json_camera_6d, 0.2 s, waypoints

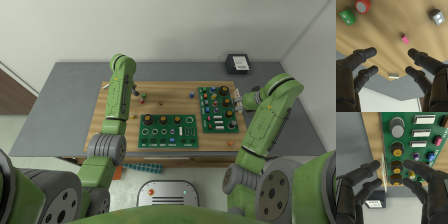R 340 -24 700, 0 17 99, -100 0 0, 37, tips 18 -27 146, 18 26 146, -18 26 147, -18 -26 147. L -233 -100 807, -25 29 92, -64 66 -38, 51, tips 18 34 146, 18 -34 146, -18 -33 147, -18 33 147. Base. Head 0 60. Camera 741, 0 -50 -87
{"right": {"position": [0.340, -0.024, 0.700], "rotation": [0.005, 0.985, -0.170, -1.000, 0.005, -0.003], "gripper": 0.037, "thumb": [0.018, -0.027, 0.146], "index": [0.018, 0.026, 0.146], "middle": [-0.018, 0.026, 0.147], "ring": [-0.018, -0.026, 0.147]}, "left": {"position": [-0.233, -0.100, 0.807], "rotation": [0.722, 0.692, -0.017, -0.643, 0.662, -0.385], "gripper": 0.051, "thumb": [0.018, 0.034, 0.146], "index": [0.018, -0.034, 0.146], "middle": [-0.018, -0.033, 0.147], "ring": [-0.018, 0.033, 0.147]}, "base": [0.000, 0.000, 0.000], "head": [0.001, 1.049]}

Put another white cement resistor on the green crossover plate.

{"right": {"position": [0.340, -0.024, 0.700], "rotation": [0.005, 0.985, -0.170, -1.000, 0.005, -0.003], "gripper": 0.037, "thumb": [0.018, -0.027, 0.147], "index": [0.018, 0.026, 0.146], "middle": [-0.018, 0.026, 0.147], "ring": [-0.018, -0.026, 0.147]}, "left": {"position": [-0.281, -0.131, 0.829], "rotation": [0.697, 0.717, -0.018, -0.670, 0.642, -0.373], "gripper": 0.051, "thumb": [0.018, 0.034, 0.147], "index": [0.018, -0.033, 0.147], "middle": [-0.018, -0.033, 0.146], "ring": [-0.018, 0.034, 0.147]}, "base": [0.000, 0.000, 0.000], "head": [0.002, 1.049]}
